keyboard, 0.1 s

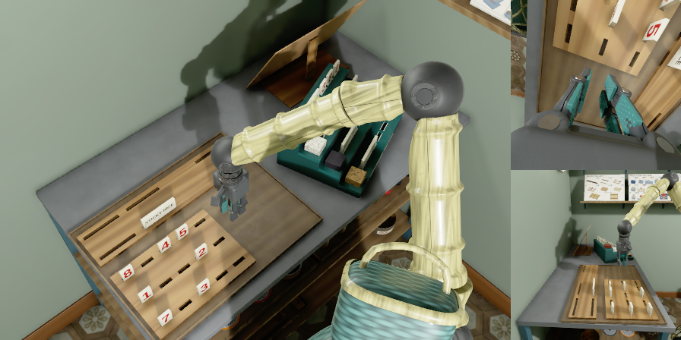R -65 1207 789, 0 100 1, -71 0 70, 25. Base. Camera 1337, 0 80 60, 100 0 0

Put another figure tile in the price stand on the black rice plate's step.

> a9 f4 s10
